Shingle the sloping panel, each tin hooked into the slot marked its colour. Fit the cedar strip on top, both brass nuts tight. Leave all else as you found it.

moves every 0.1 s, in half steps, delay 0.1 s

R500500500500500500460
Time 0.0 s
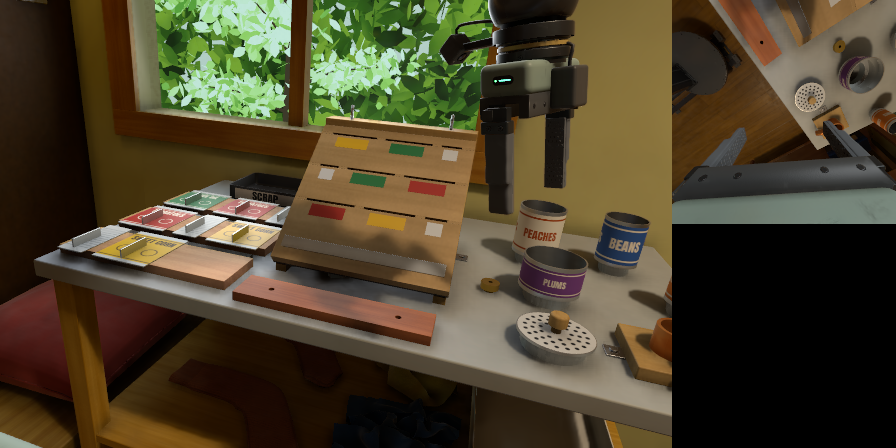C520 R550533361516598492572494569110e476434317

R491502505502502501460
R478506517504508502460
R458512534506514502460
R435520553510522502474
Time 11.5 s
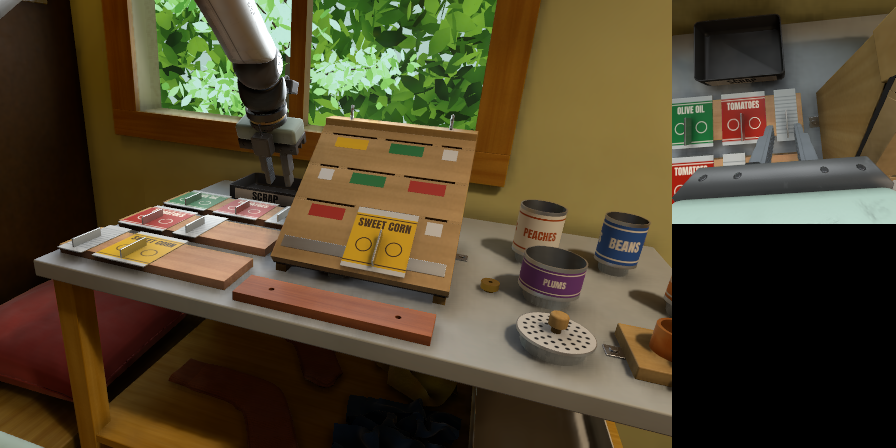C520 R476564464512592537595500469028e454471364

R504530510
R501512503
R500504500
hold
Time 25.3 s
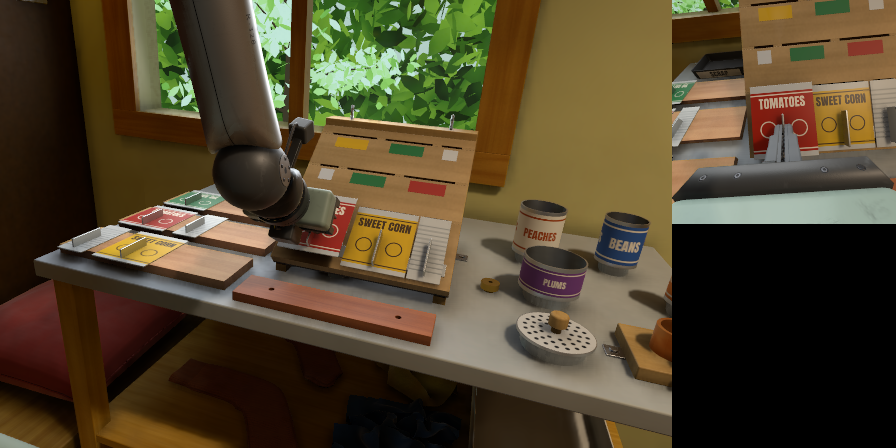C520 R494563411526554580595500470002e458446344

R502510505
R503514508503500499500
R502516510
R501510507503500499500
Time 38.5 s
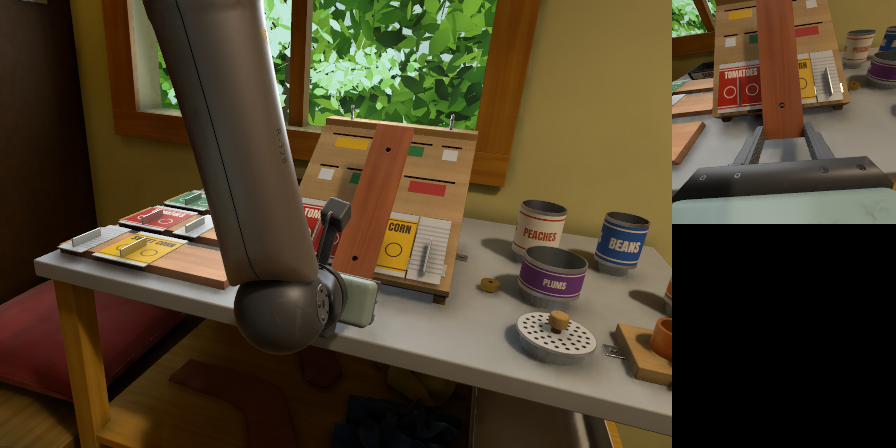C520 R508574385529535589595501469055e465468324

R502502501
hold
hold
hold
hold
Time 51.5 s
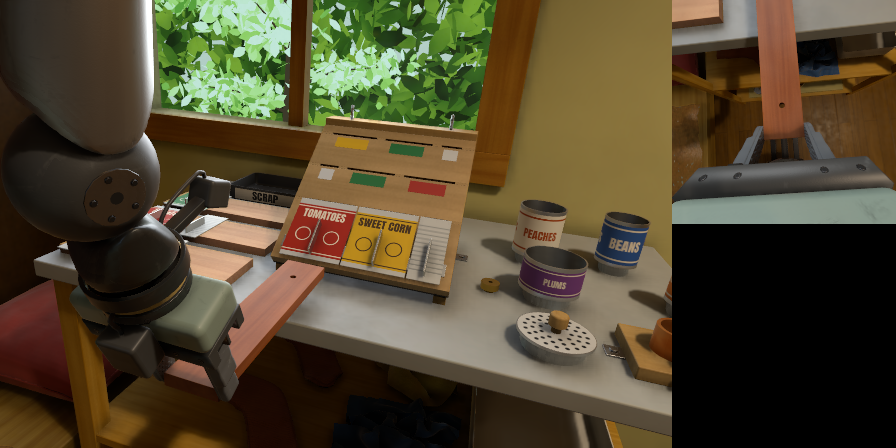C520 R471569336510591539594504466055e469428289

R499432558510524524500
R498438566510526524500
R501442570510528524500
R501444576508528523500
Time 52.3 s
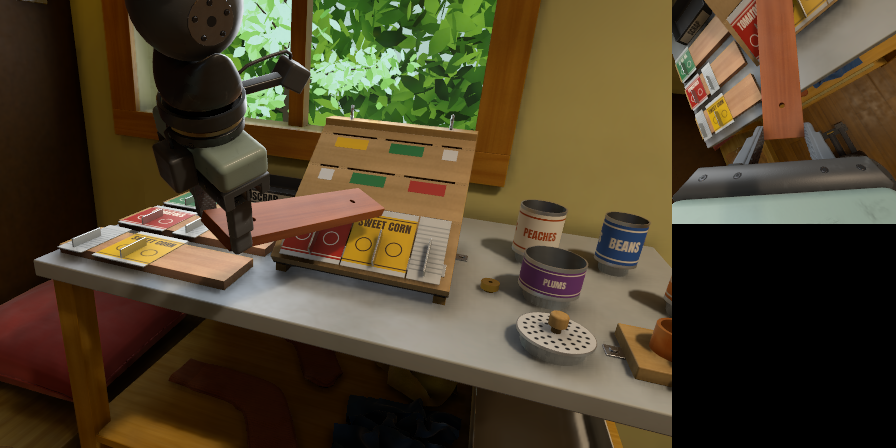C520 R472545367498588547565536433055e461422284

R508454586505532515500
R510456584506534511500
R509458582506534507500
R510458580506534502500
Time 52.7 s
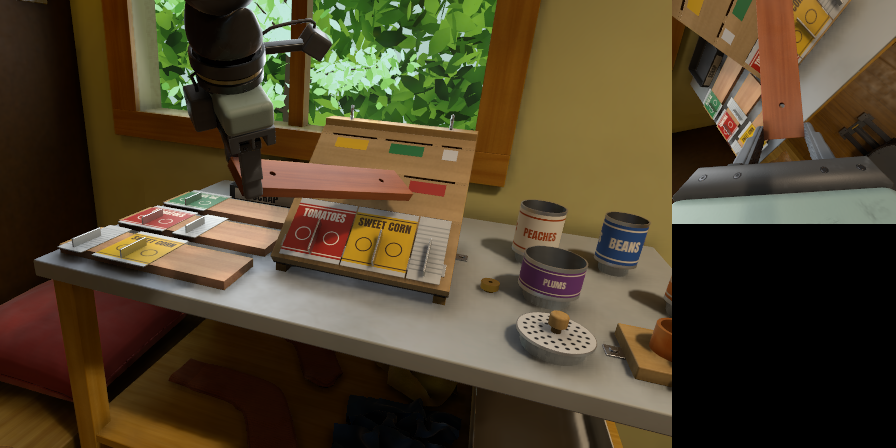C520 R474535386502587549542544420055e450424293

R511460576503536499500
R513462573502538496500
R511460572504536495500
R511462572504536495500
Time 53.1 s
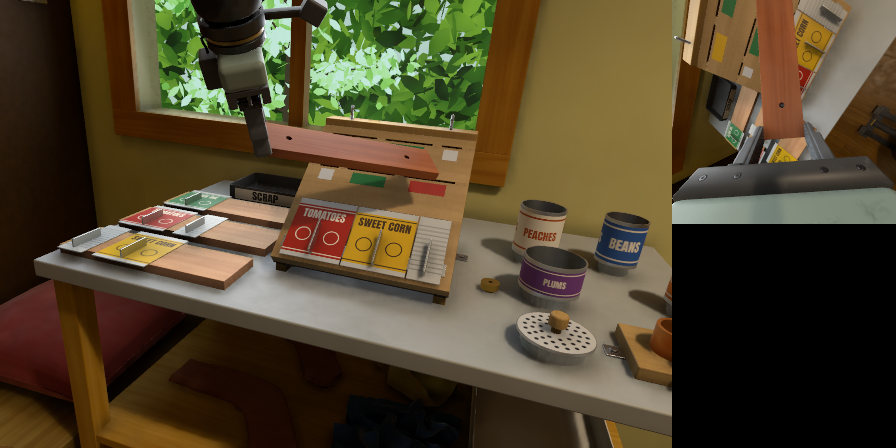C520 R476526402516586548519545413055e434429304

R516464572504536495500
R514468575505536493500
R516470576506536492500
R515474578506536490500
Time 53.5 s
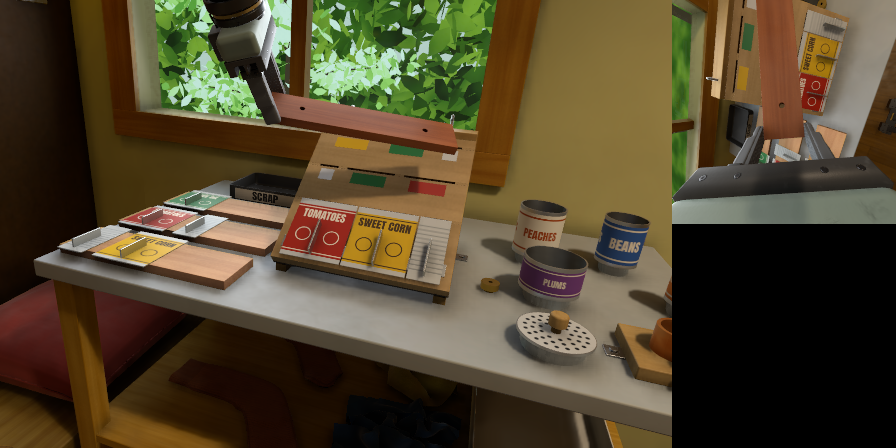C520 R479519418532584543496547412055e422441316

R517476579507534488500
R517478579507532488500
R516480570509530489500
R514482560508526490500
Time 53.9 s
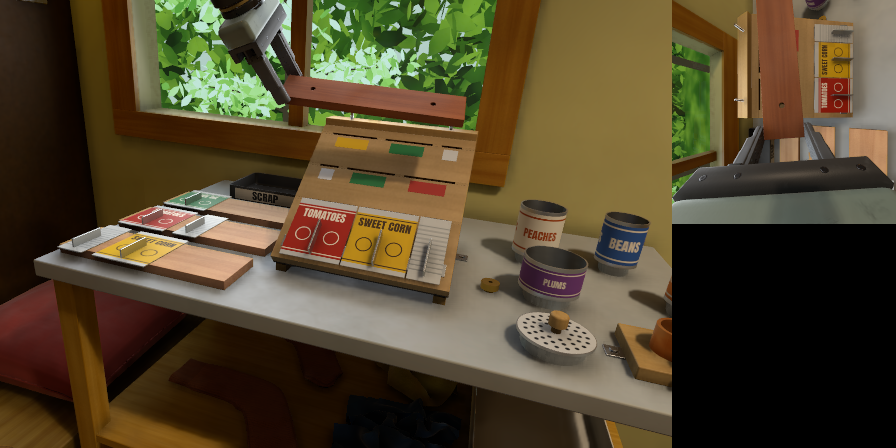C520 R483515435549579536477552418055e421462329

R508486542505516493500
R506494526502510494500
R501494513
hold
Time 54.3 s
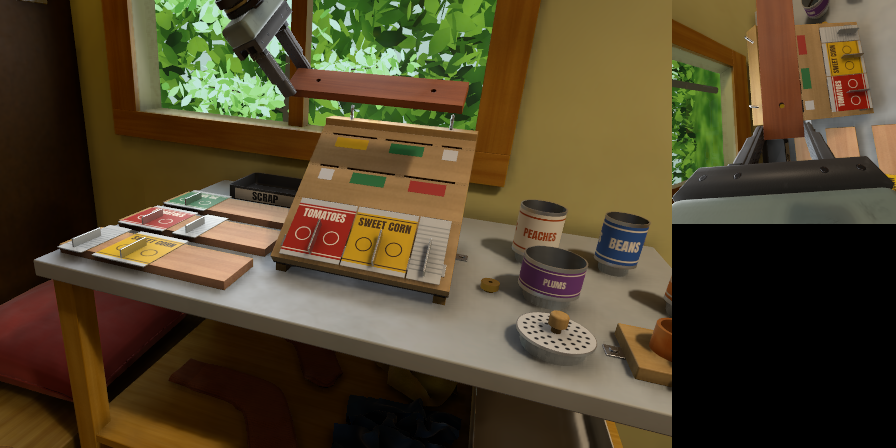C520 R484513441556576533472555421055e429474334

R500498500
hold
B501500500
B508500500
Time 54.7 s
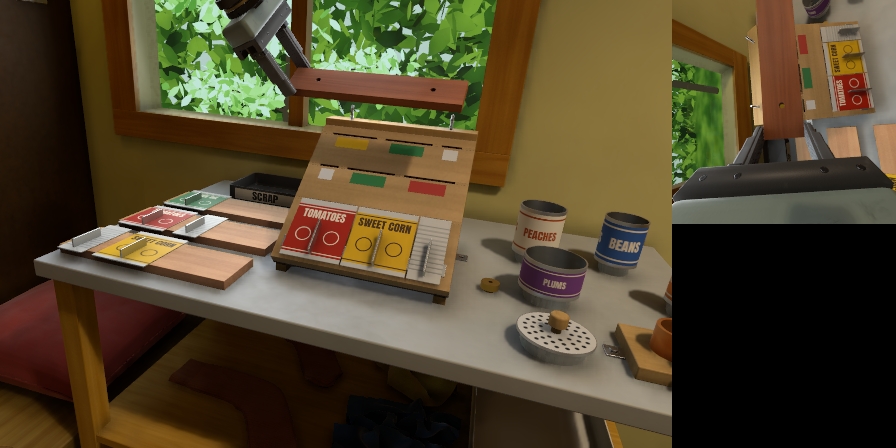C520 R484513441555576533472555421055e429474334

B521500500
B535500500
B547499499
B555499499
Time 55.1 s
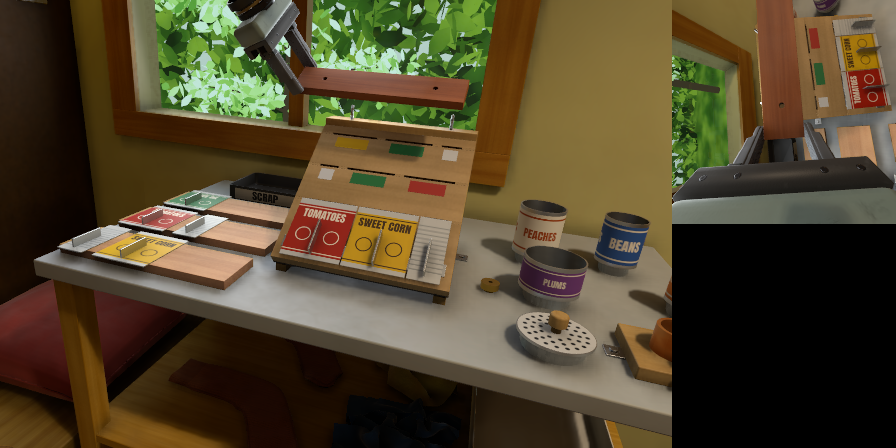C520 R488512454555576533472555421055e433474347

B559500500
B558500500
B554500500
B546500499
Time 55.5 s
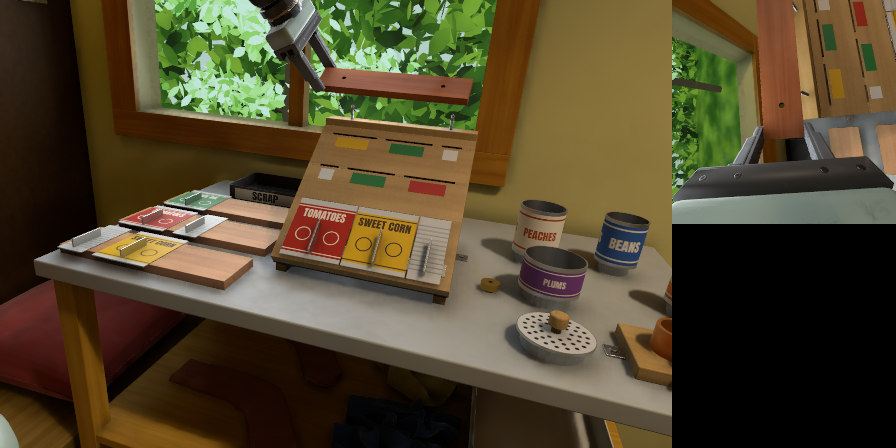C520 R497513478555576533472555421055e441474371

B534500499
B520500500
R499496497501500498500
hold
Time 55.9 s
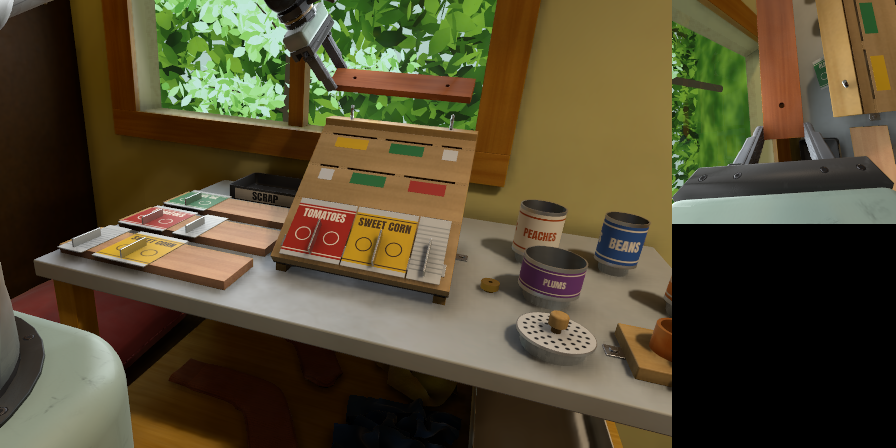C520 R500513488555576533472555421055e444474381

R499498497
hold
hold
hold
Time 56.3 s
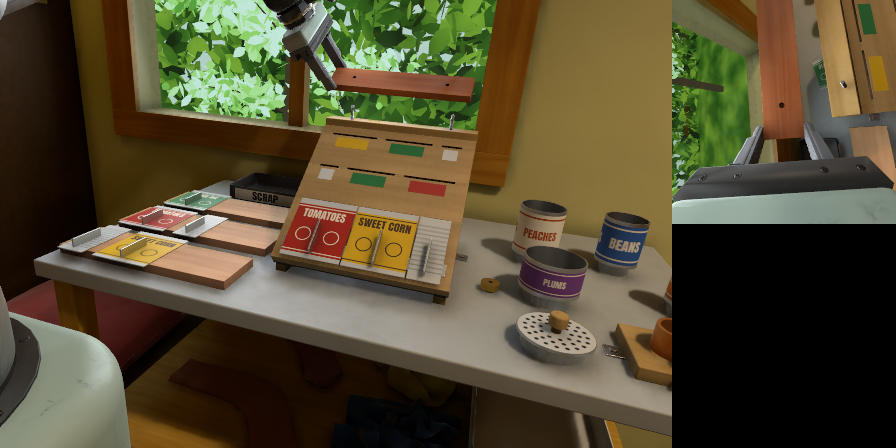C520 R500513487556576533472555421055e444474381

R503500503506502502500
R508500508511504505500
R515498511518506510500
R521498513526510515500
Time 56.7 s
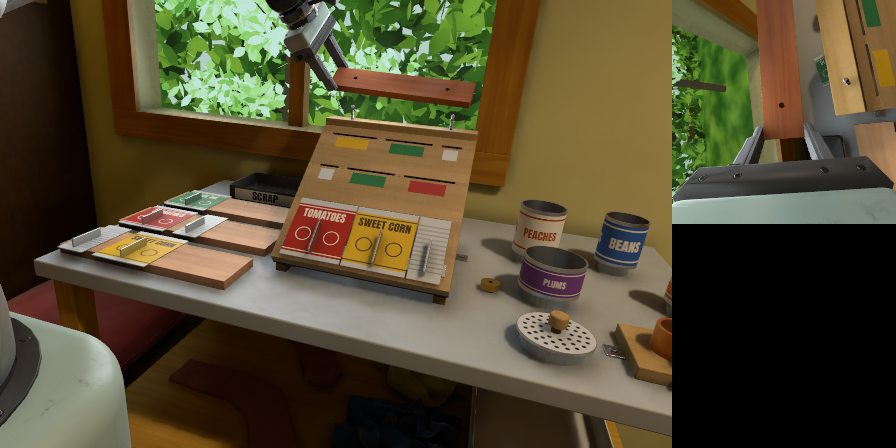C520 R501513489553576538467560427055e444472380

R525496513529512519500
R524496510528514520500
R524498506526516520500
R523498503526516520500
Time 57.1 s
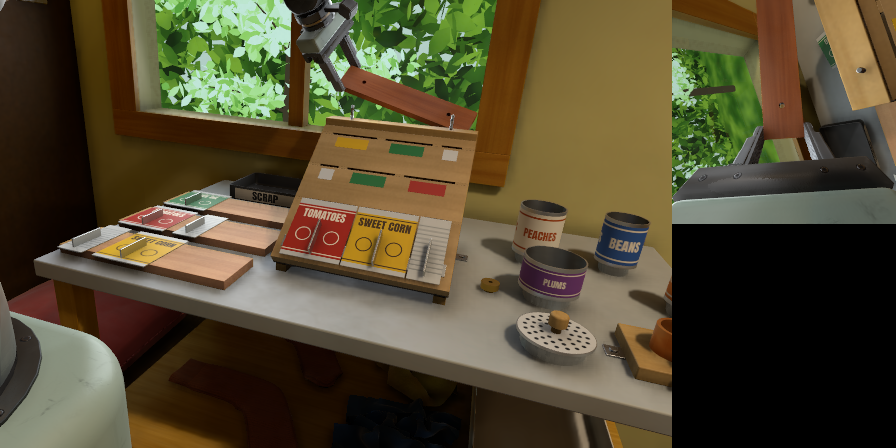C520 R507512491546574549450567445055e446468379

R521498502526516522500
R522496498524518521500
R524498495521520522500
R522498494521520522500
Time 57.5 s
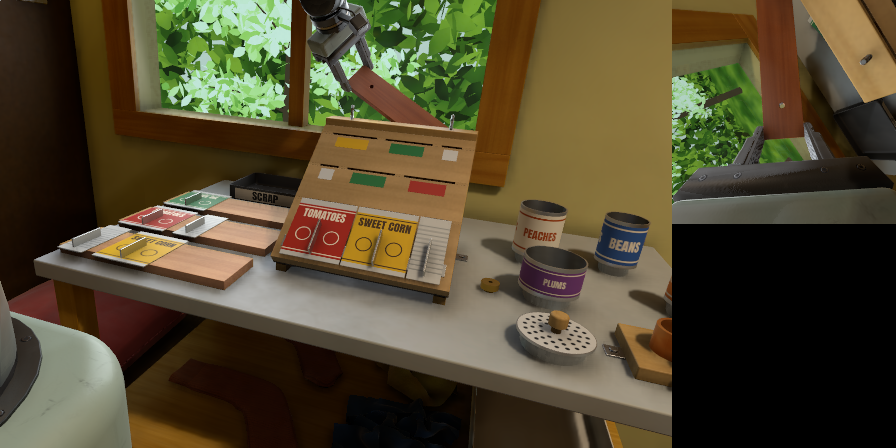C520 R511512491541572556432565466055e448464377

R523498492521522522500
R521498491521522522500
R524496490520522519500
R525496487520522519500
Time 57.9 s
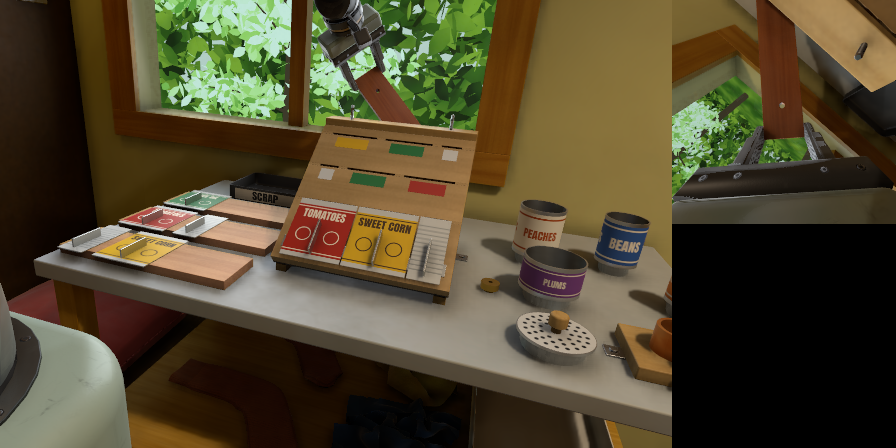C520 R517511490539569561418556488055e450460375

R521498485519524521500
R522498483519524521500
R525498482518524520500
R525498482518526520500
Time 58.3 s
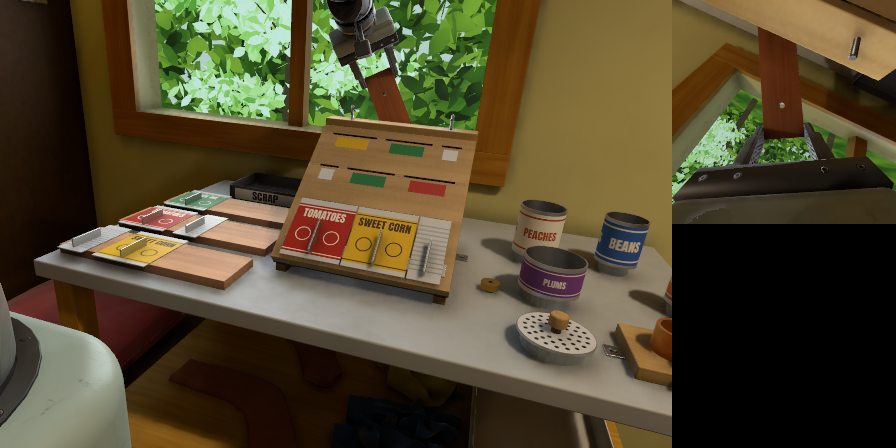C520 R522511486539566564410542512055e451457373

R525498482518526520500
R524498480518526518500
R526498478518528518500
R525498476518528518500
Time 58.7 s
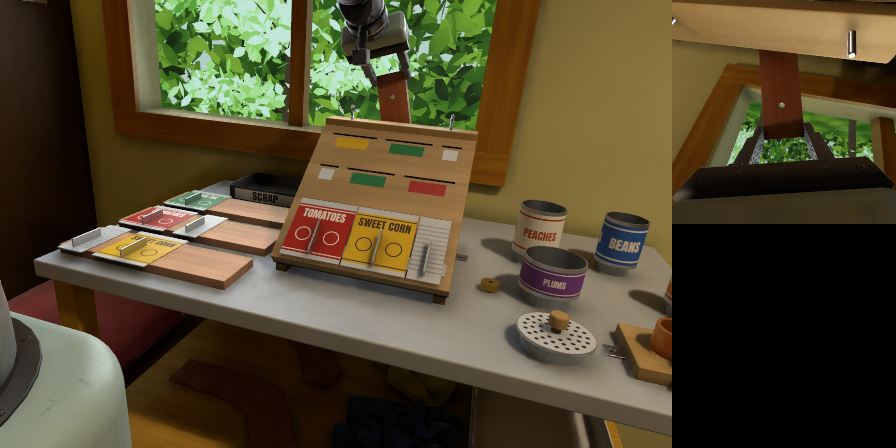C520 R527511482542563565410524535055e451454372

R525500476516526518500
R525500476515526515500
R521506481512522512500
R515514485509516510500
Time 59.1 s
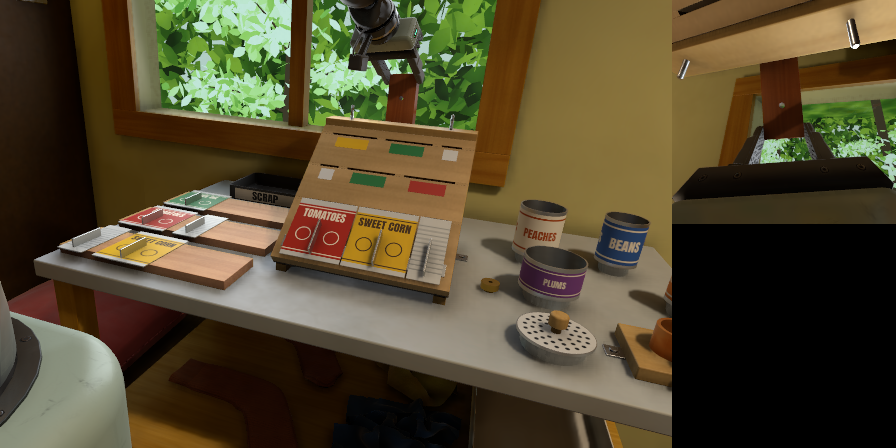C520 R532511477547561564416508554055e450453371

R506526492504510506500
R493534501502502501500
R472524516503494499500
R458506524503488497500
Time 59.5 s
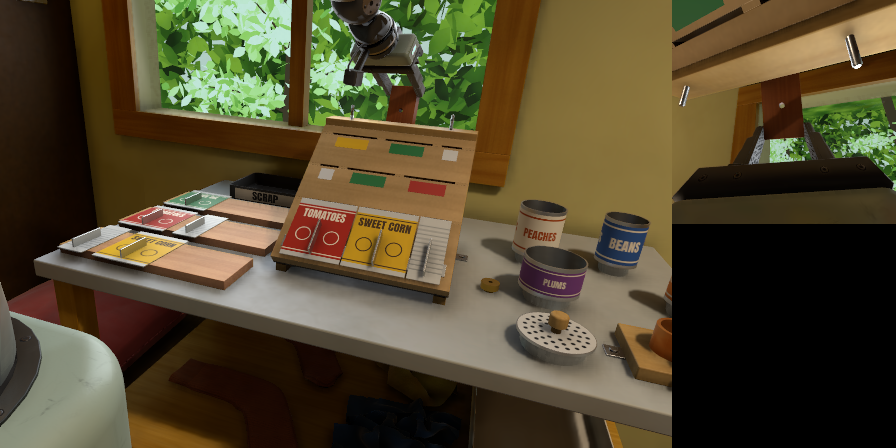C520 R531517477547560565417505556055e450454372

R452500526503482499500
R455500525502476501500
R455500525502472501500
R453498524503472499500
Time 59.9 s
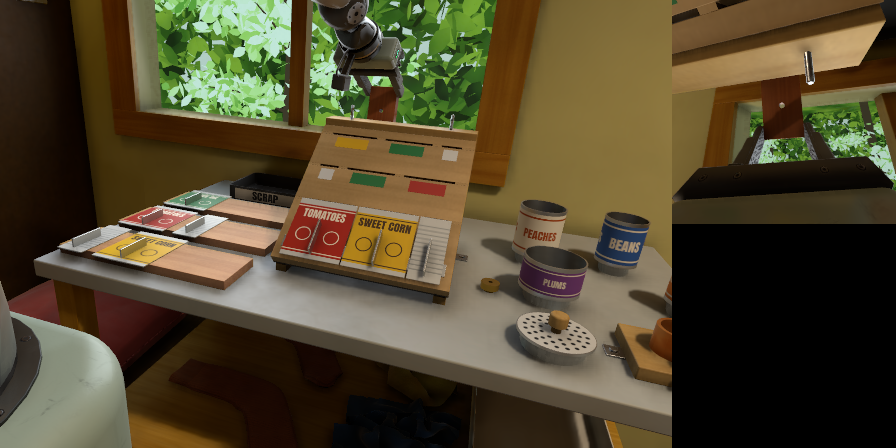C520 R521517483536558573409505541055e456449368

R455498520503476499500
R456496516502482501500
R451498514502490501500
R443500513503496499500
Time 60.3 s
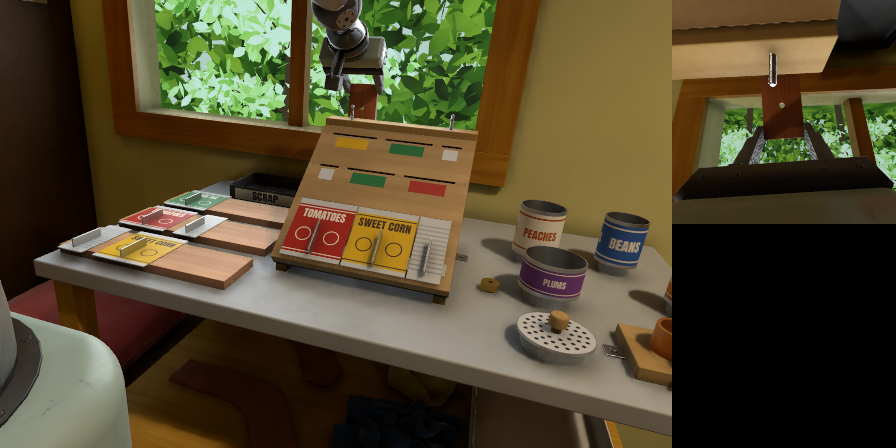C520 R510517487526557578404504529055e462446365

R440502514503500499500
R437500515
R439502516502500501500
R442500515
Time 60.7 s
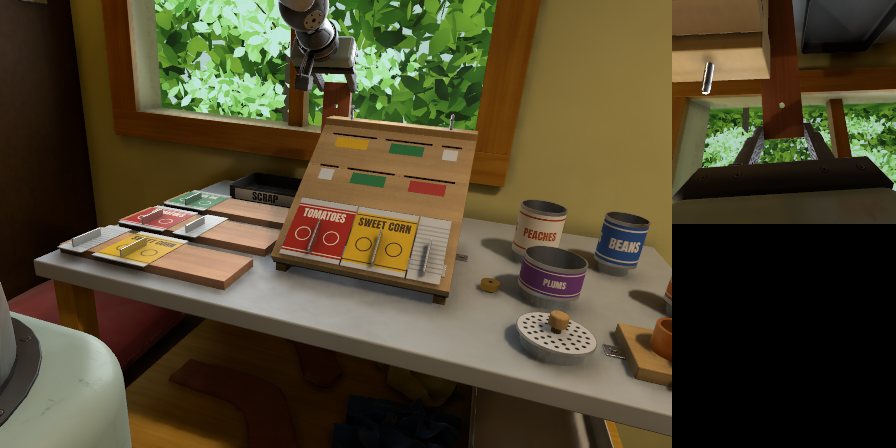C520 R497517490526555579404504529055e453446367

R456500512
R466500510
hold
R497500501
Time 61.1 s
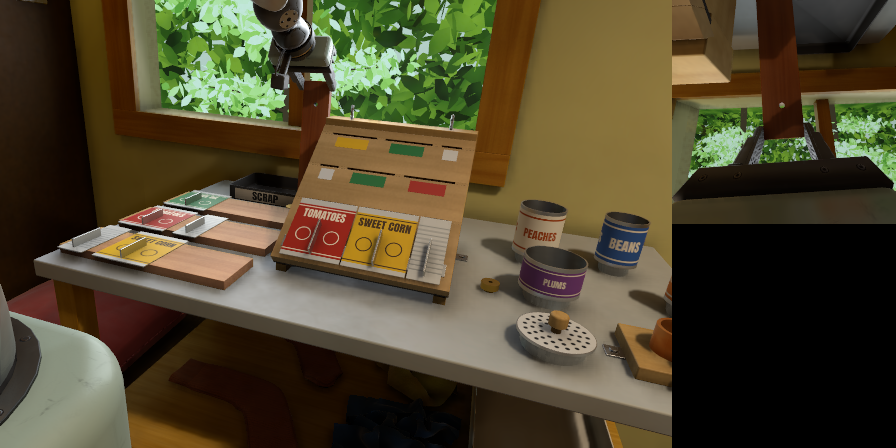C520 R490517492526555579404504529055e446447368

hold
hold
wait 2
R501500498
R500500496
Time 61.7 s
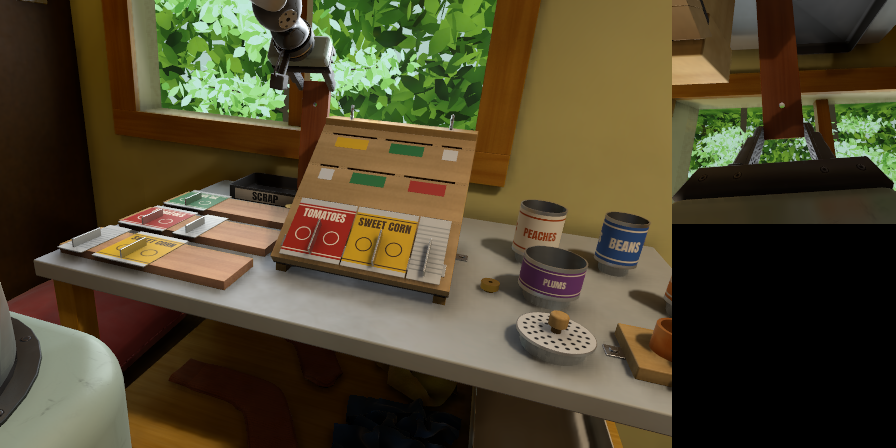C520 R490517492526555579404504529055e446447368

hold
hold
hold
R507484499
R516468498503502499500
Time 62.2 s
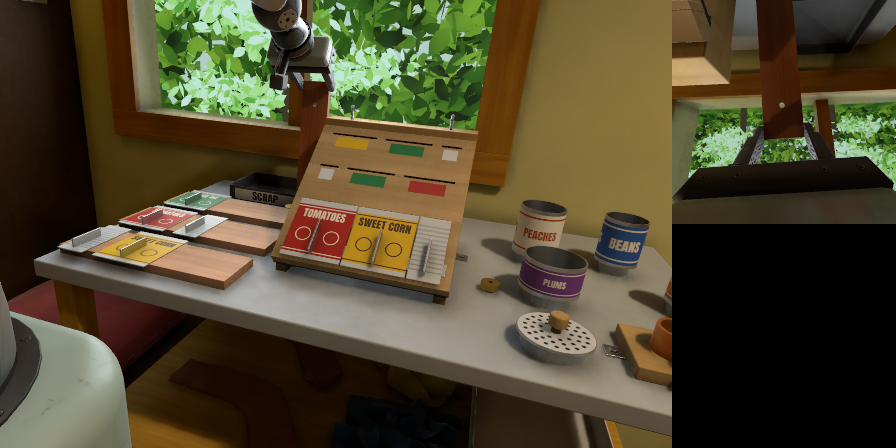C520 R490517491526555579404504529055e446447367

R536452498507508494500
R560444497511516489500
R571444497514520486500
R575450497515520485500
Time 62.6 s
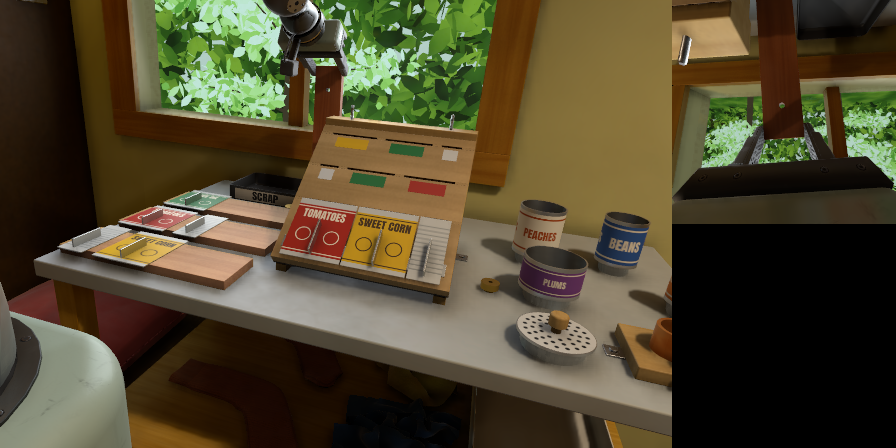C520 R500506491535549580407507537055e444446367

R576454495518522484500
R577454491518524484500
R570460488517522485500
R559468488513518490500
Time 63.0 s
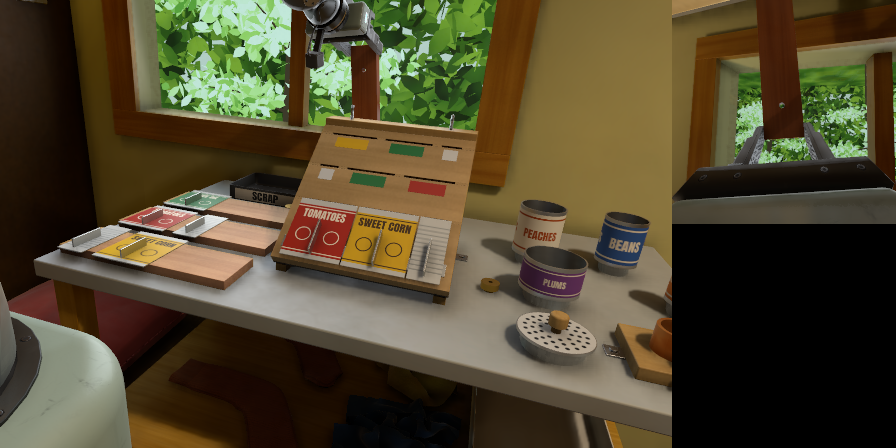C520 R516496489554533578416512553055e445448368

R559478483509518493500
R553486483508518497500
R551496482504516502500
R549506481500516504500e511514509
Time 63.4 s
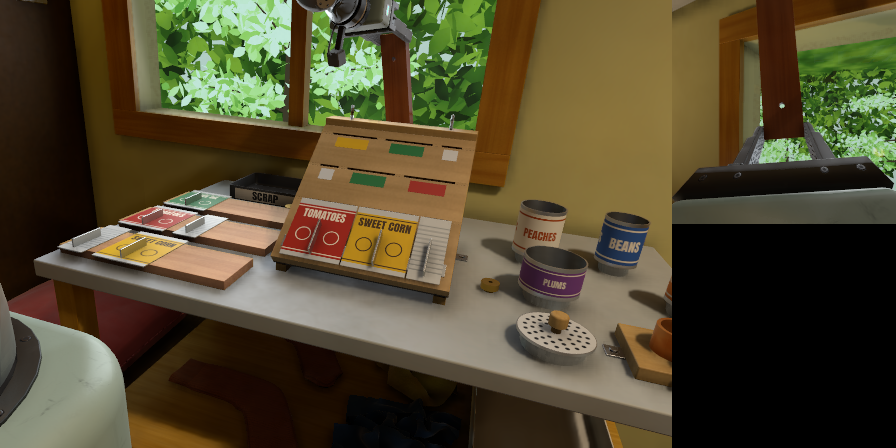C520 R529492486565526572424511564055e444452371

R547518481495516507500e547496496
R547530476491516511500
R549538471489516517500
R545544469486514518500
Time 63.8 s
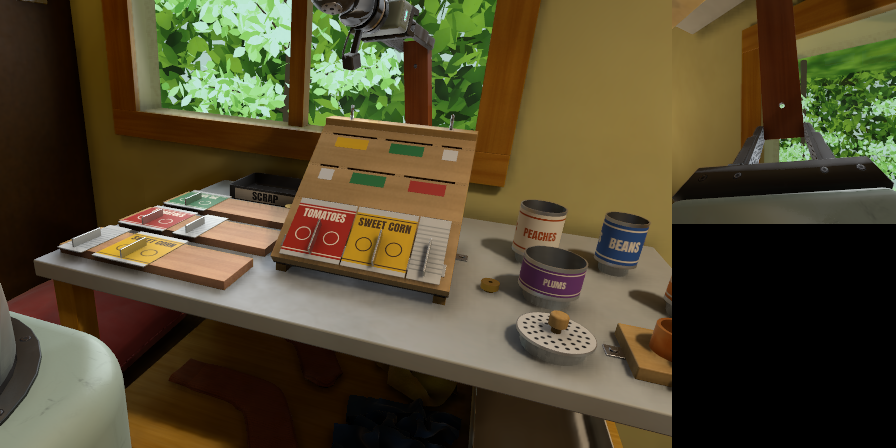C520 R539497481571534562432509573055e457451369

R538544470482514516500
R533538473483512515500
R536534472486512512500
R540534471487514510500
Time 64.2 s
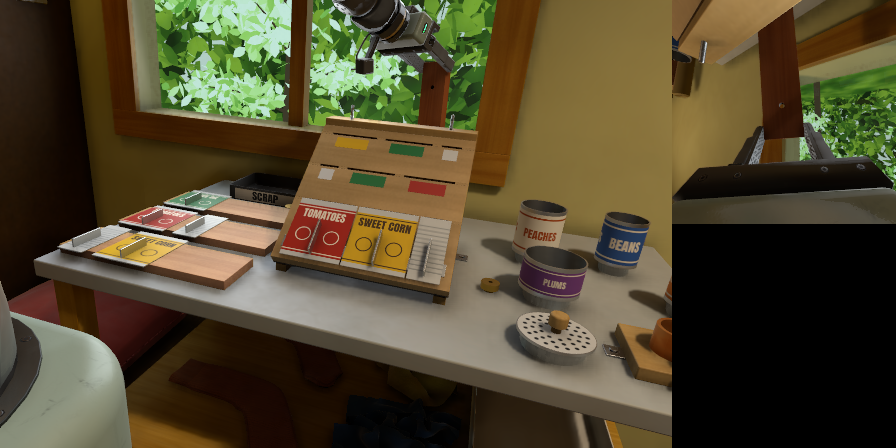C520 R548506475572550549439510579055e470452367

R525538482493510506500
R505538498
R488524508501498498500
R479508515502494496500
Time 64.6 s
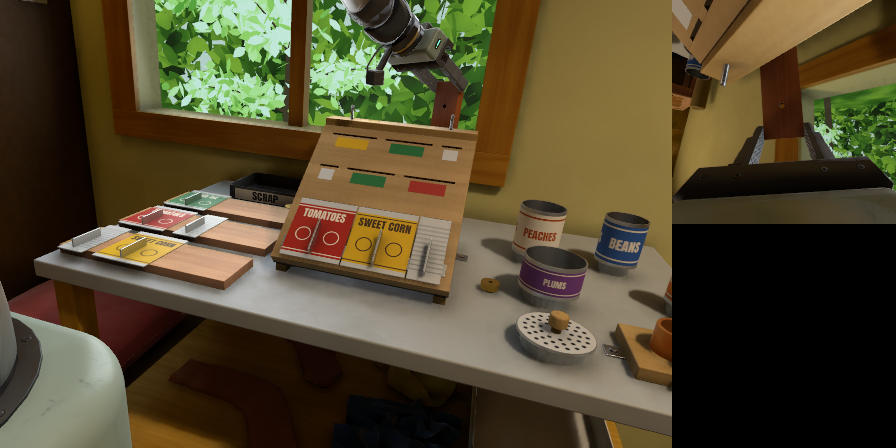C520 R552514472572554543443512581055e472456369

R470498520502486494500
R464498524504476495500
R461496527503468497500
R457498525503464497500
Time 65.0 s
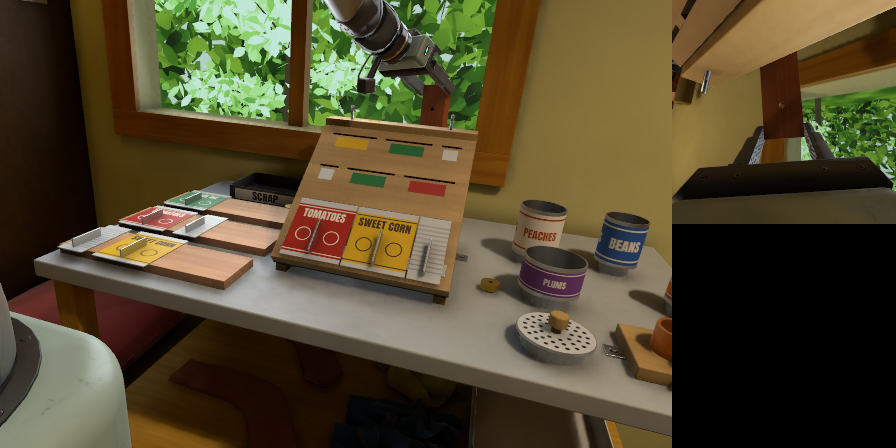C520 R545514477567550554433512573055e468453368

R453498524506466496500
R452500521505468498500
R451502519503470497500
R455502514503474497500e416526530
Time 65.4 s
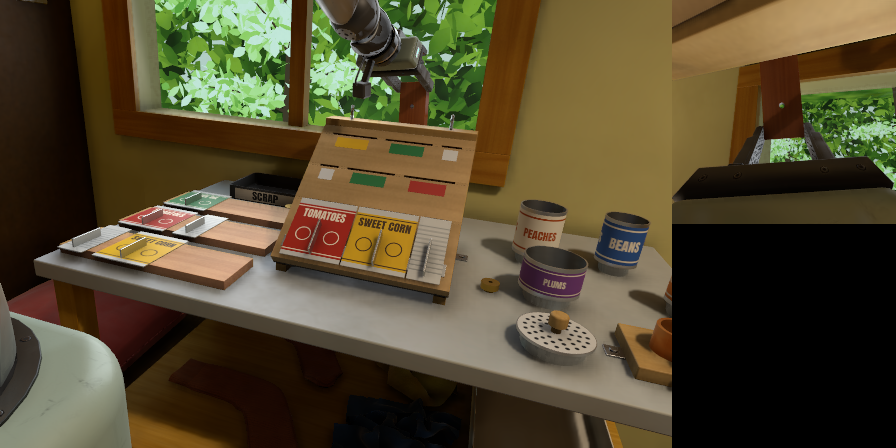C520 R535514482552547571417511554055e456453371

R449494518503476497500e438520518
R458494513503478497500
R455498514503480499500
R451500514503482499500
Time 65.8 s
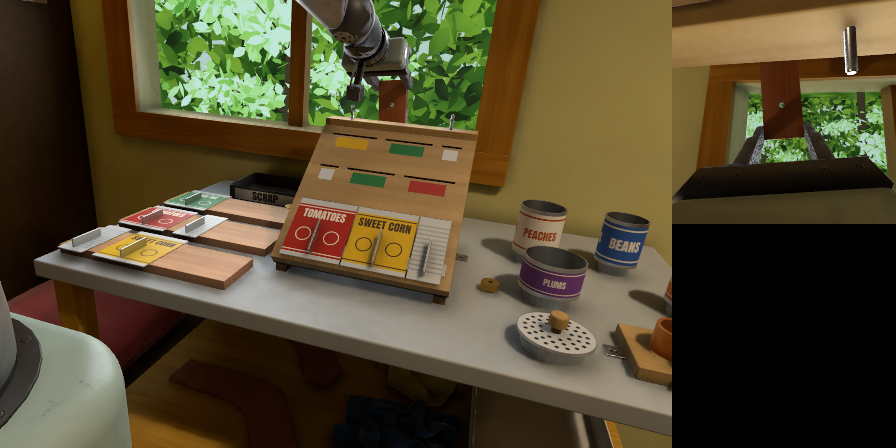C520 R525514485539544581408512538055e446456373

R453500509503482499500
R453500509503482499500
R453500509503482499500
R455500509502484501500
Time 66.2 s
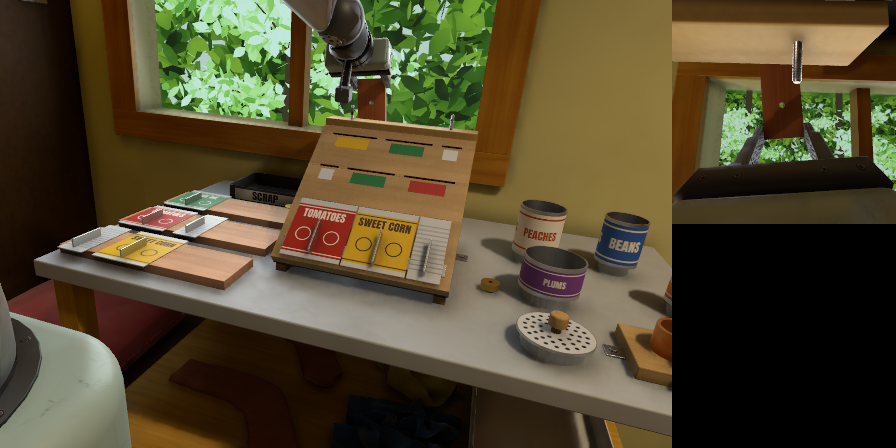C520 R514514487528542586404512526055e442456373

R460500507502486501500e485500500
R468500504502490501500
R481500503
R496498500
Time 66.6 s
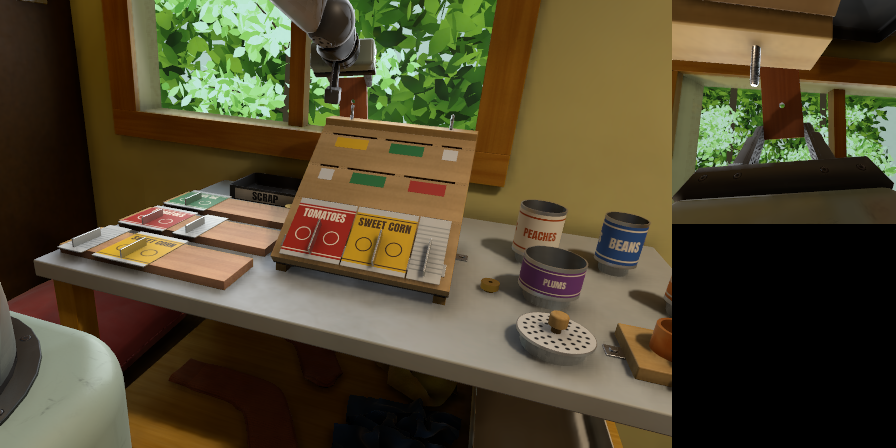C520 R506514488520541589402511517055e439456373

hold
hold
R503486497
R502472494497498501500
